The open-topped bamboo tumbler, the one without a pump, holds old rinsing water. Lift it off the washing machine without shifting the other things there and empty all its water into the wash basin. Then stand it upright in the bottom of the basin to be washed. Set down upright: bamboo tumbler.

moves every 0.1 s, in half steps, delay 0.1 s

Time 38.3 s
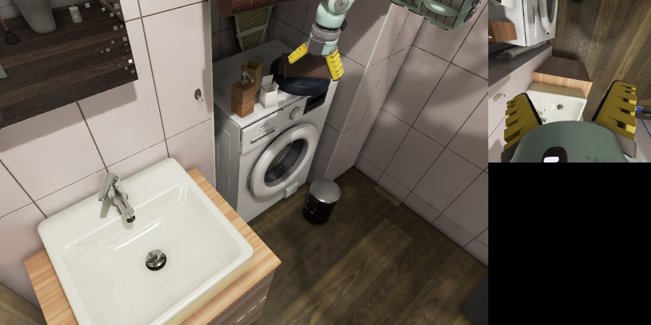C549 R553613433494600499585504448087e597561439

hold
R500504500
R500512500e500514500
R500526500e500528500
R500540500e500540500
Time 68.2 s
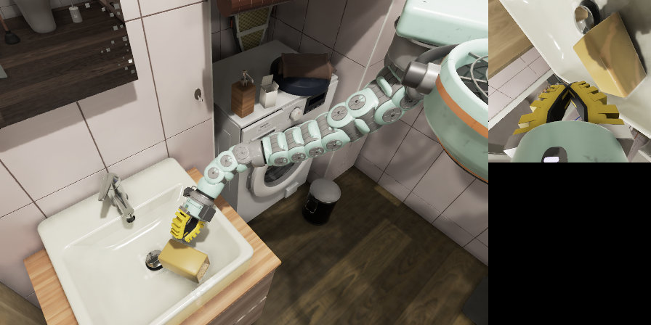C549 R467689349451550429561578513000e532651394

hold
hold
hold
R500498500e503508500
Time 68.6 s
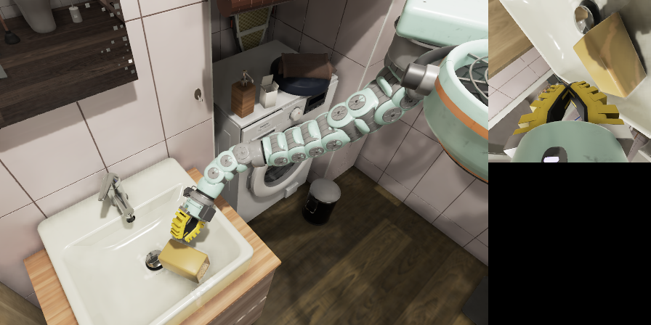C549 R467689349451550429561578513000e532651394

Re504516501
Re506522503
Re503524503
Re503526503
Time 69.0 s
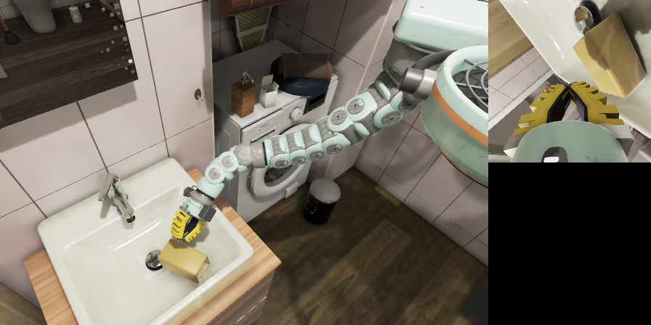C549 R467689349451551429561578513000e533655394

Re503528503
R497496503e503534503
Re501530507
Re500526503
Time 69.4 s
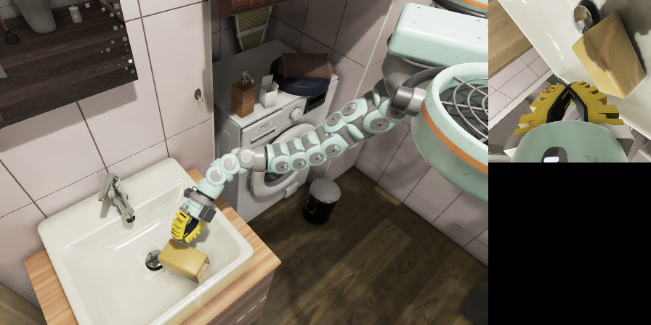C549 R467689350450550429561578513000e534659394

R497502500e497532509
Re497542506
Re493536518
R500498497e493526521
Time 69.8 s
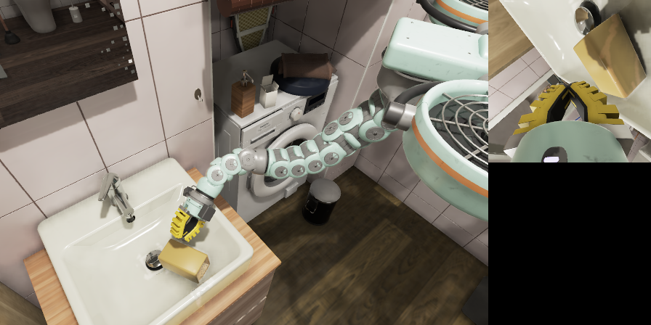C549 R467689350450550429561578513000e534665393

Re494512520
Re496524501
R501496501e493534510
R499492499e489532514
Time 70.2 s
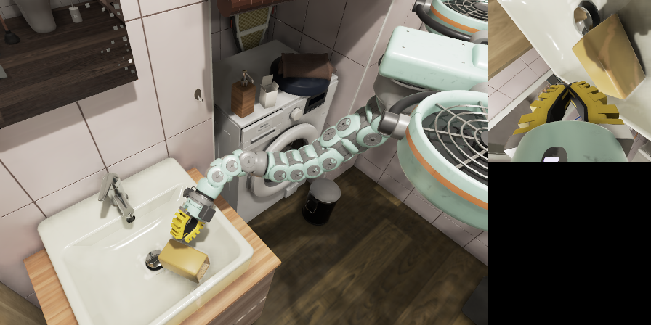C549 R467689349451550429561578513000e534669393

Re489526523
Re487516524
Re490512518
Re490510510
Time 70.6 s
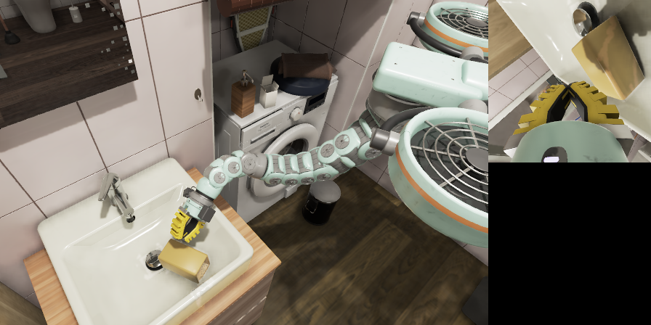C549 R467690350451550429561578513000e532674396

Re493516504
R500502500e493516501
Re494512506
R499500501e494508503
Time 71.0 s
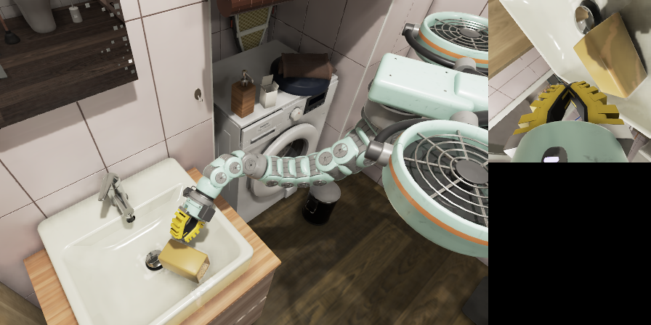C549 R467689350451550429561578513000e530678397

Re496504504
hold
hold
hold
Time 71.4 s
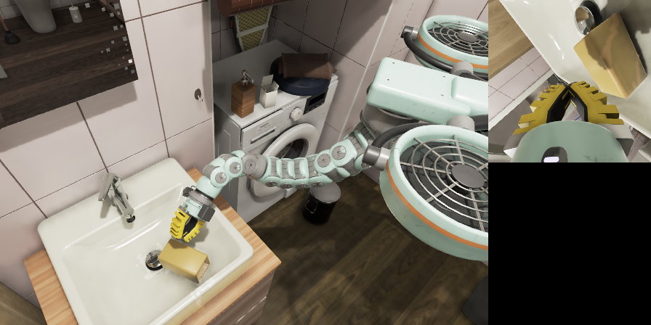C549 R467689349451550429561578513000e530678397

hold
R501502499506500500540
R503504497514498500540
R506506491523496500540
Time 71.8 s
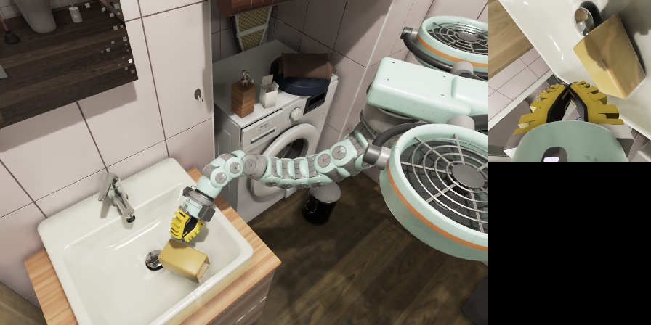C549 R467689349451552430561578515000e530678397

R507510490531494500540
R508512489537494500540
R510510490538494498540
R510510490540494497540
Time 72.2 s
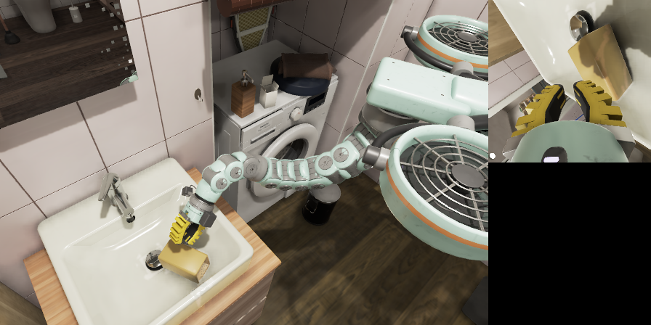C549 R469691347453565441560573533020e529674392

R510510490540494497540
R510508487540494500540
R508510489540494500540
R508510489540494500537
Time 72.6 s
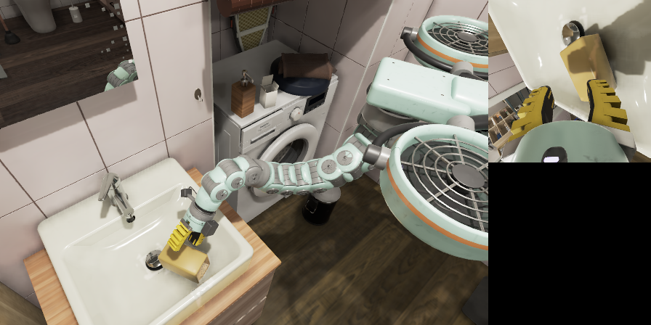C549 R471693345456580459559561554054e528669383

R510510487538494498500
R510508490538494498500
R508508489538494498500
R508508489540494500500
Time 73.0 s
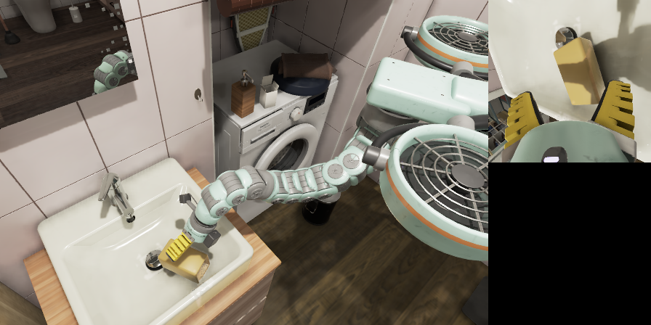C549 R472695343458589482556541572087e529663369

R511510489540494500500
R511508489540494500500
R511510489538494498500
R510508487537494500500
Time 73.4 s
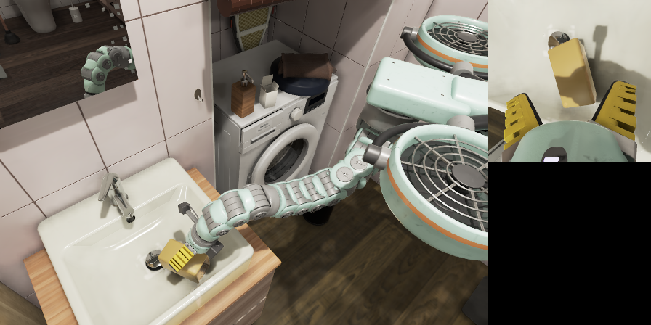C549 R475697340459591504553520582087e533658355

R510508490537494500500
R508506494530496498500
R504502493520496500500
hold
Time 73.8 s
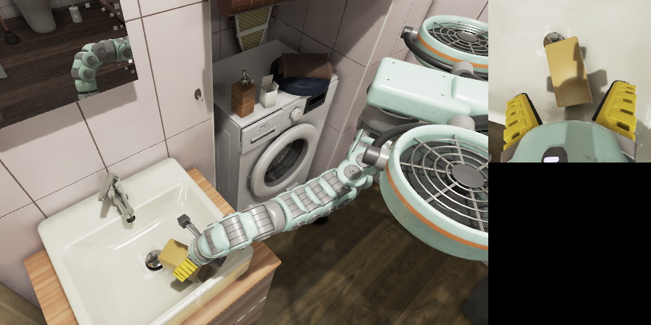C549 R476698339459589520550504586087e534654347

hold
hold
hold
hold
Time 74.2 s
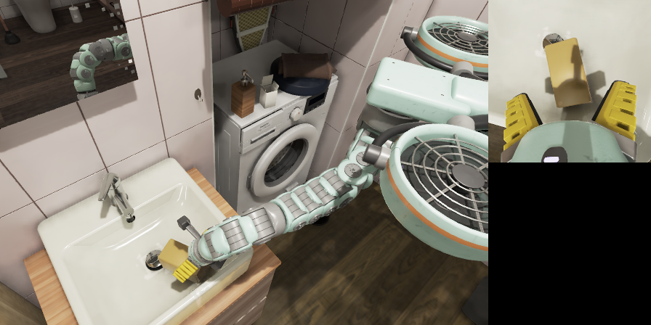C549 R476698339459588522550502587087e535652345

R503508500501498501500
R504518499503496503500
R506532497503494503500e511524497
R506536497503494503500e511528500
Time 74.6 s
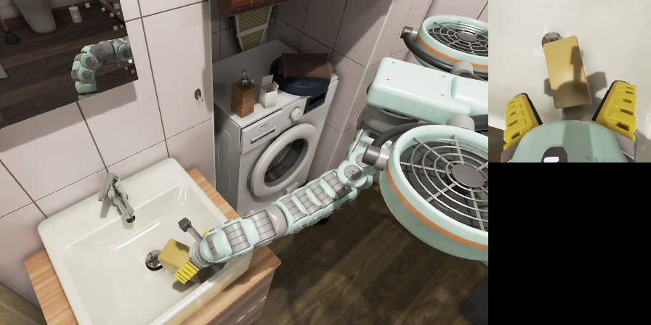C549 R477702338457587523548501588087e536656345

R506538497
R506536500501496501500
R506530500
R504522499
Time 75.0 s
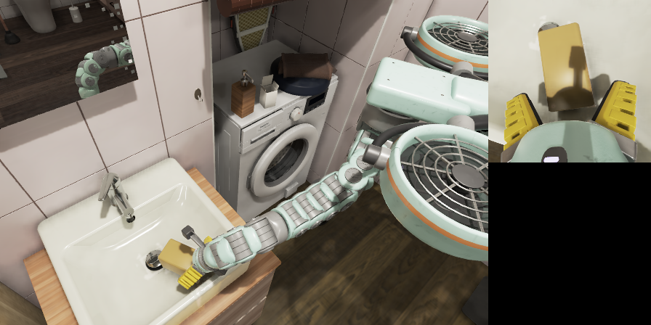C549 R478708338456587522546500589087e537660345

hold
R499504499
hold
R500500500500500500460
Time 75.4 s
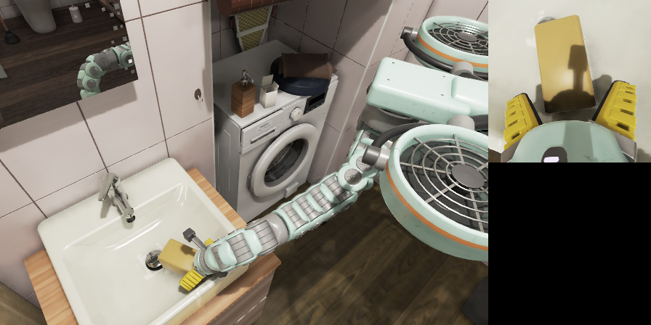C549 R478710338456587522546501589087e538662346

R500498500500500500460
R500500500500500500460
R500500500500500500460
R500500500500500500460
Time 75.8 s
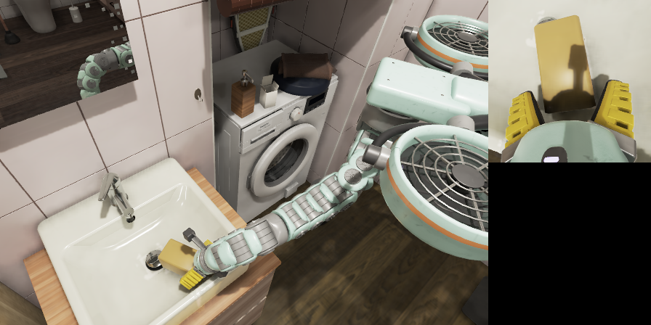C549 R478710338455587522546501589074e538662346

R500500500500500500460
R500500500500500500490
R499500501500500500490
R500500500500500500490
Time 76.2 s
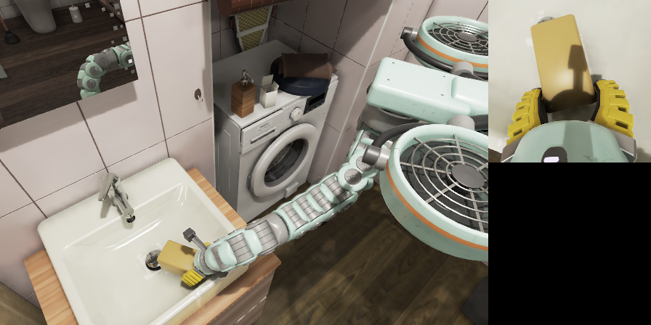C549 R478710338456587522546501589065e538662346

R500500500500500500490
hold
hold
hold
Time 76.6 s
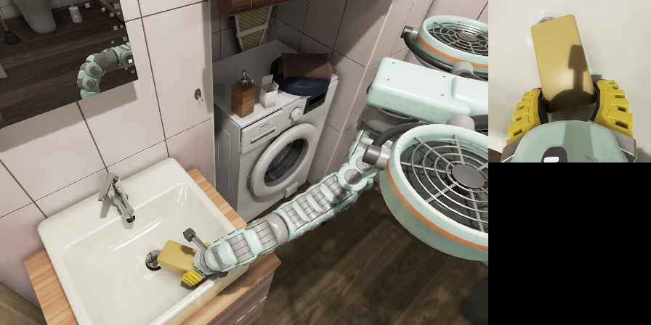C549 R478710338455587522546501589065e538662346

hold
R500500500500500500510
hold
hold
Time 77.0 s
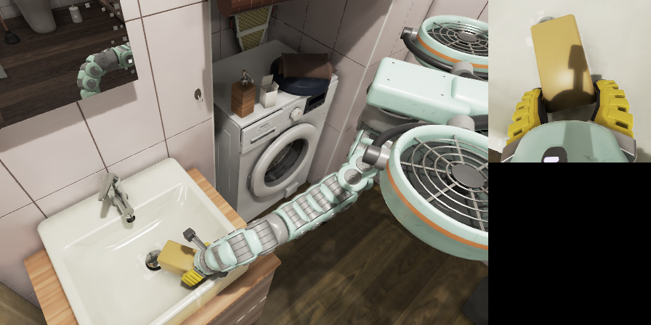C549 R478710338455587522546501589065e538662346

hold
hold
hold
hold
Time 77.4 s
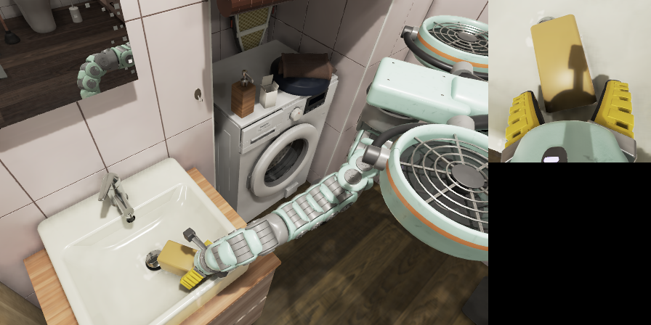C549 R478710338455587522546501589080e538662346

R501498499
hold
R503498497
hold
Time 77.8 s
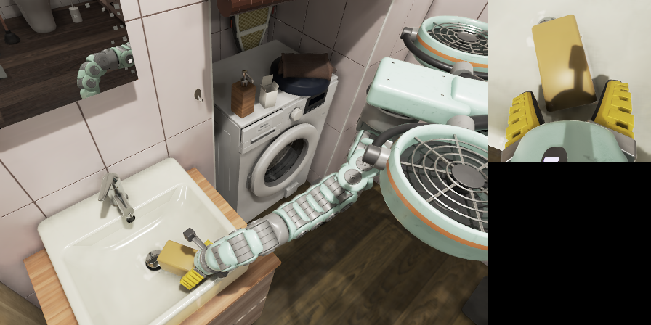C549 R478710338455587522546501589081e538662346

R503500500500500500460
R501500501500500500460
R501500501501500499460
R500502500501500499460
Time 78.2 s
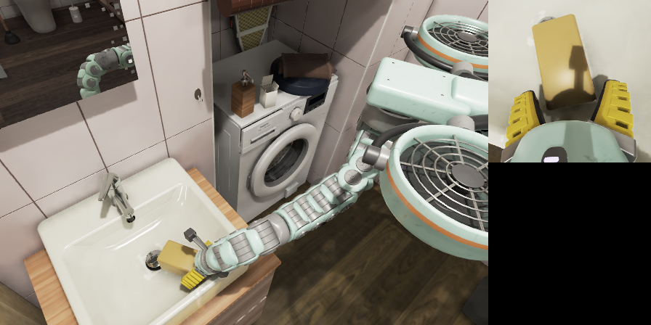C549 R479709337455587522545501589076e538663346

R500502500500500500460
R500500500500500500490
R500500500500500500490
R500500500500500500490
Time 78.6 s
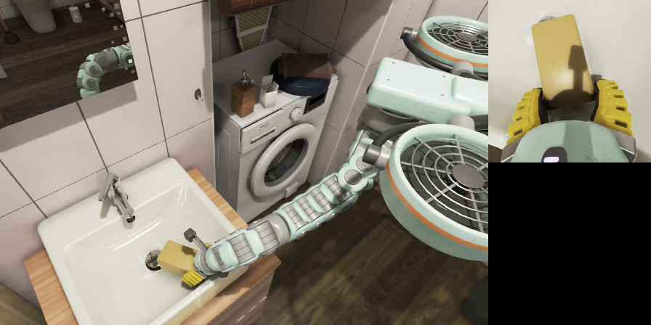C549 R479710337456587522545500589065e538662345

hold
hold
hold
hold
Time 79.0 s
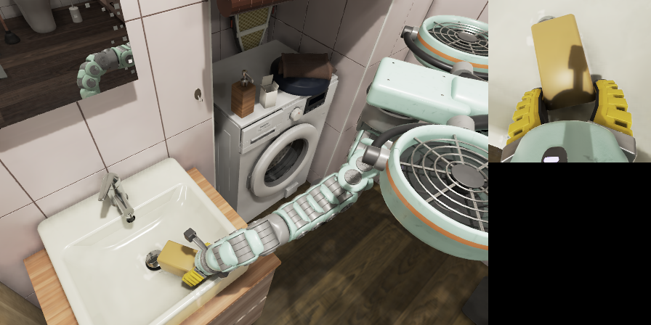C549 R479710337456587522545500589065e538662346

R500492500
R501484499
R500470500501502507500
R497464500503504511500
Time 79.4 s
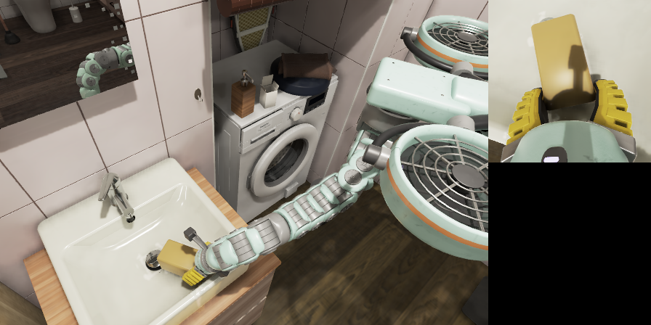C549 R479708337456587522546500589064e538662346

R496466501502506518500
R496474504502508521500
R496482504503508525500
R496488504503508525500
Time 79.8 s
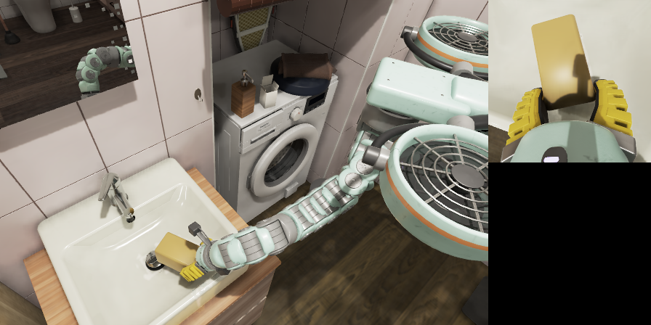C549 R478702338446580525549506587064e541665346

R496488504502508527500
R496488504502508527500
R497492506502508527500
R497494506500508525500
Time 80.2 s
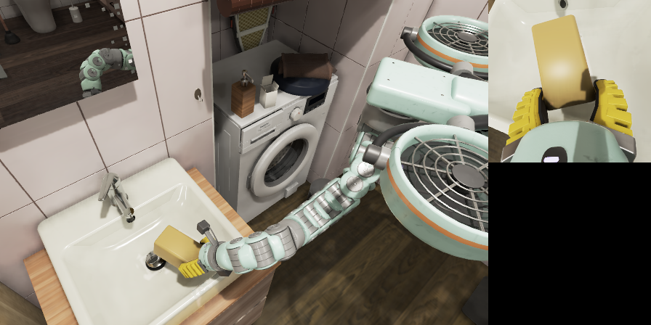C549 R478699339433568530552515584064e546672346

R499492507500508525500
R496494507502508524500
R496496504502506521500
R497498503500504517500
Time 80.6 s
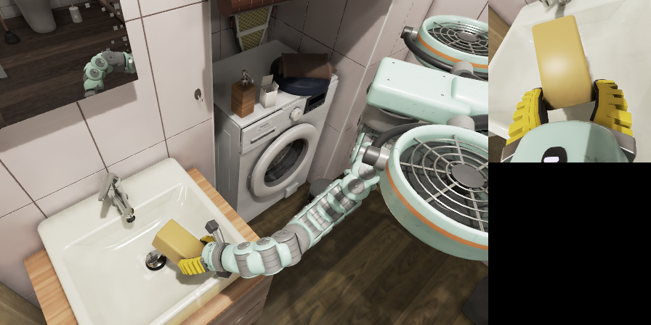C549 R477698340426558534554522581064e549675347

hold
R500498500
R500498500501500501500
hold
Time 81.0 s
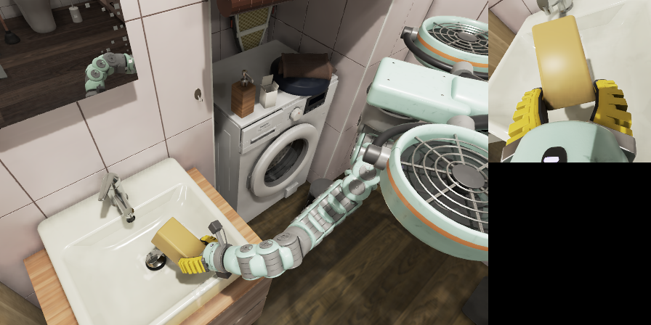C549 R477698340423553535553525581064e550677347

hold
R500498500493504499500
R497496500487506496500
R494492500477510494500
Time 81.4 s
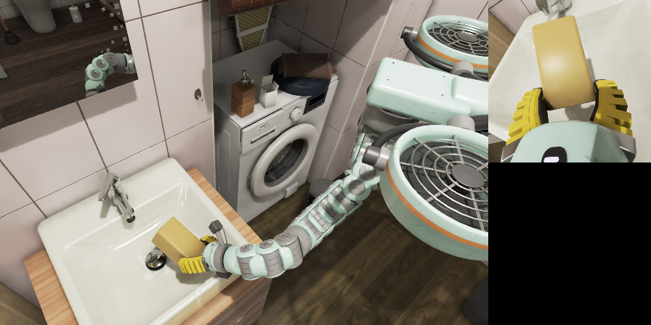C549 R477698340423554534555527579064e550677347

R493490499472514495500
R494488497465518493500
R494486497463518492500
R493484499463516492500
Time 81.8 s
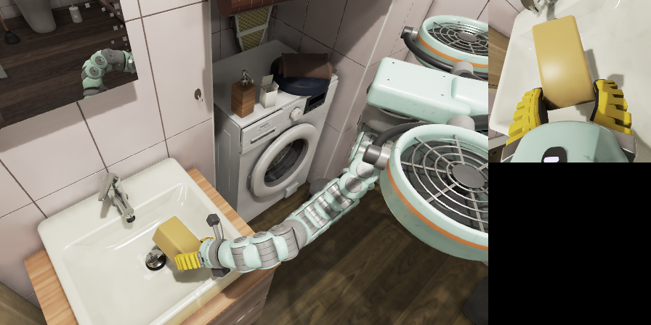C549 R476696340430566528565541564064e545672348

R491482497465516493500
R490482496463516495500
R491484497463518495500
R493486499463518492500
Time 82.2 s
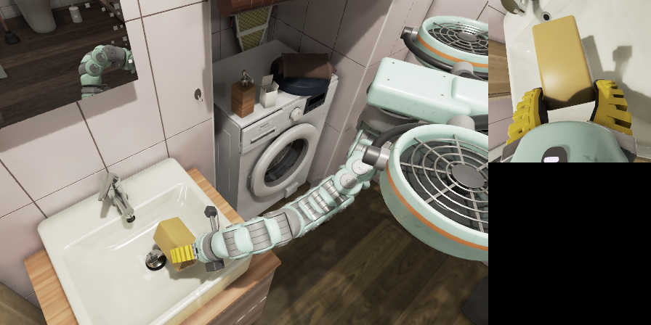C549 R474692339436574519572551547064e541668350

R494486497463516492500
R491484497465516493500
R491484497465516493500
R493484496465516493500
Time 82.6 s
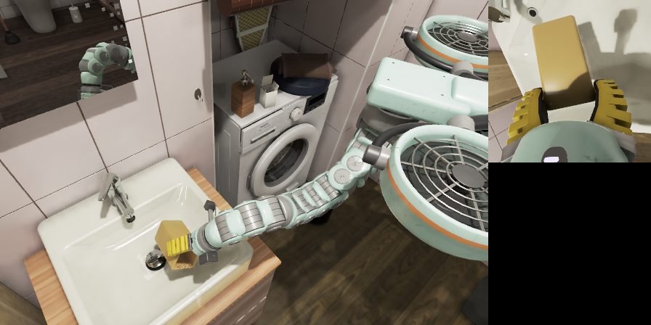C549 R473689339442581505580556522064e536664355

R491484497463518492500
R491486497463518492500
R491488497463518492500
R491488497465516493500
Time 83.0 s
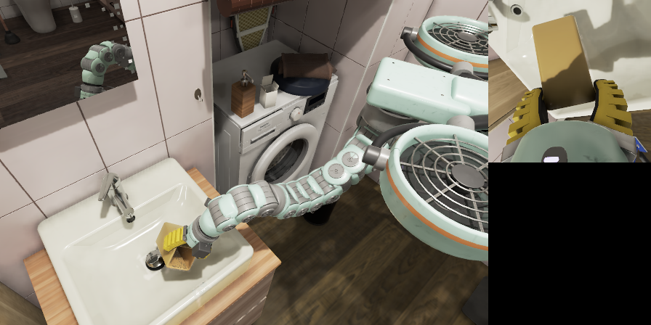C549 R472687338446584492584554500064e533662359

R492490500465516493500
R491490497463516495500
R491492497463518492500
R491494497463516492500
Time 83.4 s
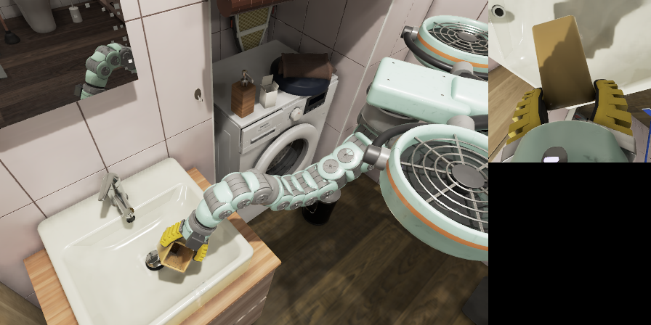C549 R470685338449582475585545475064e529662367

R493494499463516492500
R493498499463516492500
R494500497463516492500
R493504499463518492500
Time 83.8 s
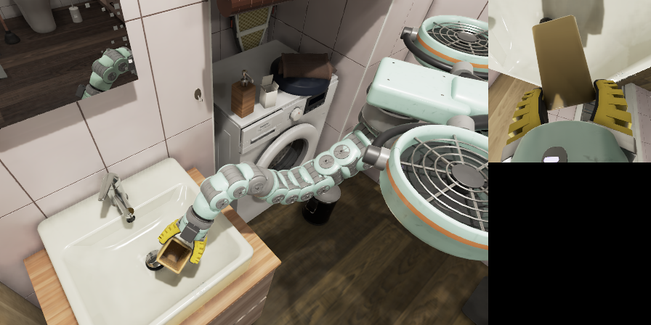C549 R468684338450578462584533458064e528663371

R493508499463518492500
R493512499465518493500
R493514499465518493500
R496518499465518493500
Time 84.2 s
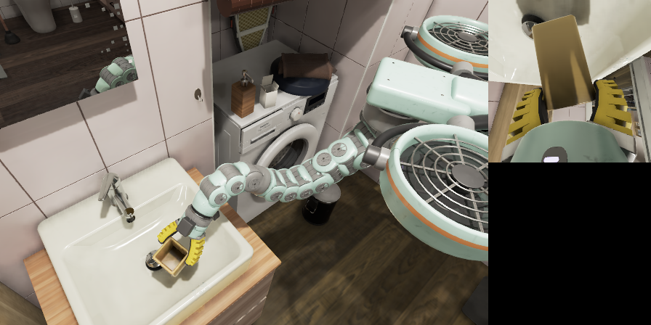C549 R467686337449569449579516441064e528668377

R494522500467518493500
R499520499476514493500
R496512499483510497500
R499504499
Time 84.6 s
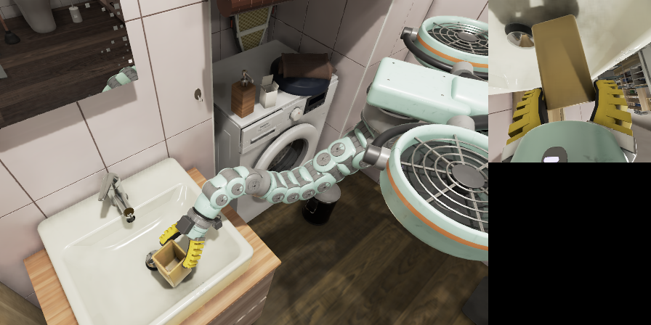C549 R466690337446560441572498431064e530675380

hold
R500500500500500500500
hold
hold
